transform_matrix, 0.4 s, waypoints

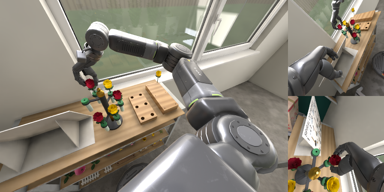R 502 -42 296, -1 1 -100, 64 77 0, 40, tips 14 19 124, 23 73 125, 6 74 125, -10 41 61, -21 40 55. L 313 299 402, 0 0 -100, -71 71 0, 46, tips 15 -16 124, 24 -77 125, 6 -78 125, -10 -40 66, -21 -39 59. Base. Head -35 47. Camera 57 -45 589, 56 -40 -73, -58 -82 0
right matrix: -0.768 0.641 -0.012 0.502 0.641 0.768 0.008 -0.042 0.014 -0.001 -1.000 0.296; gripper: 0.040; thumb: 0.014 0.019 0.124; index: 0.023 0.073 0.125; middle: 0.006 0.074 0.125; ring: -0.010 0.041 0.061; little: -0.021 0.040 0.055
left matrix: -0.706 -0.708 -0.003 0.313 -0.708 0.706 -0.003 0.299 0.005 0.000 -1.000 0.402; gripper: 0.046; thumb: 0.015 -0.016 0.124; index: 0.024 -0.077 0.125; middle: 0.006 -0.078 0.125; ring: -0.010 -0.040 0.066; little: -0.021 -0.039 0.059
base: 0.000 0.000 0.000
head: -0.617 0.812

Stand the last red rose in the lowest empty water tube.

right matrix: -0.768 0.640 -0.012 0.502 0.640 0.768 0.008 -0.042 0.014 -0.002 -1.000 0.295; gripper: 0.048; thumb: 0.014 0.014 0.124; index: 0.024 0.077 0.125; middle: 0.006 0.079 0.125; ring: -0.010 0.042 0.060; little: -0.021 0.040 0.056
left matrix: -0.706 -0.708 -0.004 0.313 -0.708 0.706 -0.004 0.299 0.005 0.000 -1.000 0.402; gripper: 0.047; middle: 0.006 -0.077 0.125; little: -0.021 -0.040 0.059
